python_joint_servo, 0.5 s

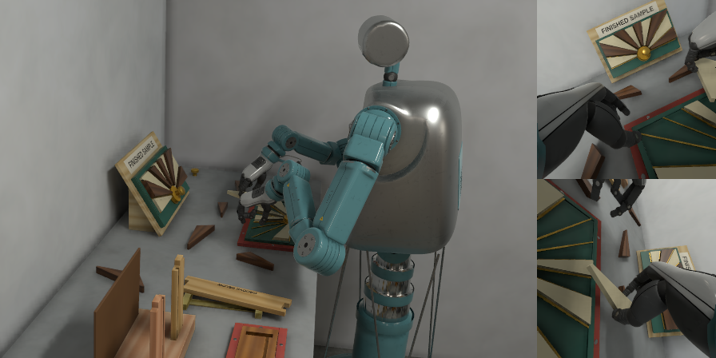R joints 40 24 -47 112 30 -73 -13, 493 -65 830, 28 -15 -95, 47 88 0, 18, tips 15 23 124, 15 67 125, 7 45 63. L joints 18 35 -43 138 2 -87 79, 401 126 834, 10 -33 -94, -96 -29 0, 23, tips 15 -21 124, 16 -73 125, 6 -44 74. Torso joints 271. Base. Camera -125 1620 1529, 29 -90 -34, -94 -33 7
right.servo_j([0.690, 0.421, -0.814, 1.948, 0.521, -1.271, -0.221])
right.gripper.move(0.018)
right.move_thumb(0.015, 0.023, 0.124)
right.move_index(0.015, 0.067, 0.125)
right.move_middle(0.007, 0.045, 0.063)
left.servo_j([0.314, 0.610, -0.750, 2.400, 0.043, -1.523, 1.377])
left.gripper.move(0.023)
left.move_thumb(0.015, -0.021, 0.124)
left.move_index(0.016, -0.073, 0.125)
left.move_middle(0.006, -0.044, 0.074)
torso.move(0.271)
base.move(0.000, 0.000, 0.000)

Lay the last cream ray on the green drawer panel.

right.servo_j([0.764, 0.443, -0.884, 1.906, 0.815, -1.197, -0.555])
right.gripper.move(0.003)
right.move_thumb(0.016, 0.034, 0.122)
right.move_index(0.016, 0.057, 0.123)
left.servo_j([0.366, 0.843, -0.707, 2.390, 0.402, -1.249, 1.084])
left.move_thumb(0.015, -0.020, 0.124)
